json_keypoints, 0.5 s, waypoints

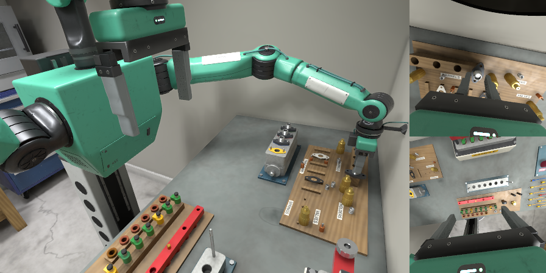R 464 -187 474, 0 0 -100, 0 -100 0, 110. L 774 343 85, 0 0 -100, -1 -100 0, 33. Base. Camera 674 -411 592, -47 73 -50, 87 49 -9
{"right": {"points": [464.6, -187.2, 594.5, 464.4, -122.1, 474.5, 464.4, -252.1, 474.4]}, "left": {"points": [774.5, 343.0, 205.2, 773.8, 316.5, 85.2, 774.4, 369.9, 85.3]}, "base": [0.0, 0.0, 0.000]}

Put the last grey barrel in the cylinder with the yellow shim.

{"right": {"points": [464.8, -187.4, 594.3, 464.7, -122.3, 474.4, 464.7, -252.3, 474.2]}, "left": {"points": [775.2, 343.3, 187.3, 774.5, 316.9, 67.2, 775.2, 370.3, 67.3]}, "base": [0.2, -0.2, 0.000]}
